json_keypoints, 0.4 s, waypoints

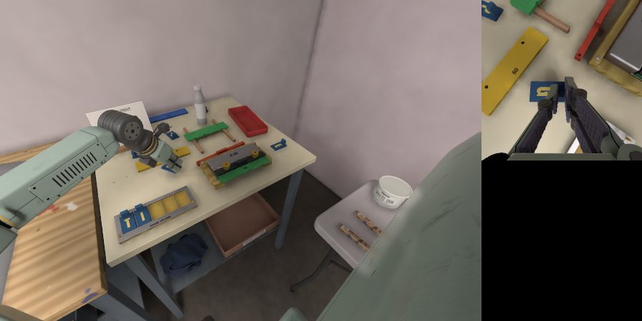R 751 -197 61, 23 -43 -87, -89 -46 -1, 9. Camera 221 -54 516, 58 -48 -66, -64 -77 0
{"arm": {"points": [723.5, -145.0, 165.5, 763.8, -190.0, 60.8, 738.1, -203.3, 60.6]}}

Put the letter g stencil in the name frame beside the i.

{"arm": {"points": [701.7, -143.0, 173.4, 750.5, -175.2, 68.2, 736.4, -189.4, 67.9]}}
